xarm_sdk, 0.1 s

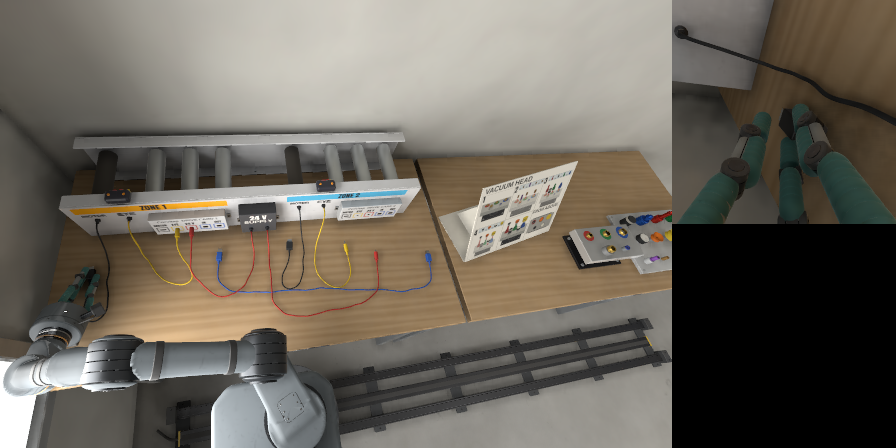R 500 537 22, 88 1 -48, -23 -87 -44, 25. Base. Camera 132 42 1004, 42 -22 -88, -17 -97 16
arm.set_servo_cartesian([500.1, 536.9, 22.5, -137.4, -49.1, -49.7])
arm.set_gripper_position(164)
base.move(0.0, 0.0, 0.0)

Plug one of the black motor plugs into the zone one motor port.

arm.set_servo_cartesian([500.1, 536.8, 24.2, -137.5, -49.0, -49.7])
arm.set_gripper_position(1)
